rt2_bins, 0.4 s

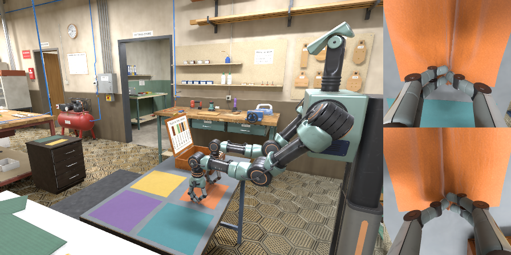R 581 -120 814, 3 7 -100, 100 -1 3, 0, tips 0 -5 141, 12 7 144, -12 12 143. L 588 95 814, 2 -8 -100, -100 1 -2, 0, tips 0 6 141, 12 -6 143, -12 -6 143. Base. Camera 191 1013 1458, 41 -88 -24, -91 -42 0

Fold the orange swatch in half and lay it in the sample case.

0 128 128 130 128 128 128 255 128 125 132 128 131 130 128 130 129 128 128 129 128 128 128 255 128 133 132 128 125 130 128 125 130 128 128 128
